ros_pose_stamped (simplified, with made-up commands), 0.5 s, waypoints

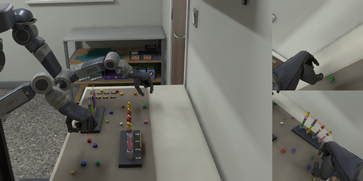R 423 -318 890, 0 0 -100, 100 1 0, 14, tips 17 26 106, 17 68 108, 7 44 74, -10 40 66, -21 39 59. L 670 129 853, 27 0 -96, -96 -8 -27, 16, tips 15 -25 125, 15 -69 126, 7 -44 74, -10 -40 66, -21 -39 60. Base. Camera 631 -1271 1462, -1 92 -39, 100 0 -3
right_pose: {position: {x: 0.4234, y: -0.3182, z: 0.8902}, orientation: {x: -0.705, y: -0.710, z: -0.001, w: 0.001}}
right_gripper: {position: 0.0144}
right_thumb: {thumb_x: 0.0175, thumb_y: 0.0264, thumb_z: 0.1064}
right_index: {index_x: 0.0172, index_y: 0.0680, index_z: 0.1080}
right_middle: {middle_x: 0.0065, middle_y: 0.0436, middle_z: 0.0738}
right_ring: {ring_x: -0.0099, ring_y: 0.0401, ring_z: 0.0658}
right_little: {little_x: -0.0214, little_y: 0.0388, little_z: 0.0592}
left_pose: {position: {x: 0.6700, y: 0.1289, z: 0.8526}, orientation: {x: -0.728, y: 0.672, z: -0.101, w: 0.091}}
left_gripper: {position: 0.0162}
left_thumb: {thumb_x: 0.0146, thumb_y: -0.0252, thumb_z: 0.1248}
left_index: {index_x: 0.0150, index_y: -0.0687, index_z: 0.1257}
left_middle: {middle_x: 0.0066, middle_y: -0.0440, middle_z: 0.0740}
left_ring: {ring_x: -0.0100, ring_y: -0.0405, ring_z: 0.0663}
left_little: {little_x: -0.0211, little_y: -0.0388, little_z: 0.0598}
base: {forward: 0.0000, left: 0.0000, turn_left: 0.000}

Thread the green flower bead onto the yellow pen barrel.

right_pose: {position: {x: 0.4233, y: -0.3183, z: 0.8902}, orientation: {x: -0.705, y: -0.710, z: -0.001, w: 0.002}}
right_gripper: {position: 0.0150}
right_thumb: {thumb_x: 0.0175, thumb_y: 0.0265, thumb_z: 0.1064}
right_middle: {middle_x: 0.0065, middle_y: 0.0437, middle_z: 0.0734}
right_ring: {ring_x: -0.0099, ring_y: 0.0400, ring_z: 0.0658}
right_little: {little_x: -0.0211, little_y: 0.0388, little_z: 0.0592}
left_pose: {position: {x: 0.6610, y: 0.1203, z: 0.8014}, orientation: {x: -0.670, y: 0.743, z: -0.002, w: -0.002}}
left_gripper: {position: 0.0163}
left_thumb: {thumb_x: 0.0147, thumb_y: -0.0250, thumb_z: 0.1248}
left_index: {index_x: 0.0147, index_y: -0.0692, index_z: 0.1257}
left_middle: {middle_x: 0.0066, middle_y: -0.0441, middle_z: 0.0742}
left_ring: {ring_x: -0.0100, ring_y: -0.0405, ring_z: 0.0664}
left_little: {little_x: -0.0207, little_y: -0.0387, little_z: 0.0597}
base: {forward: -0.0001, left: 0.0002, turn_left: 0.000}
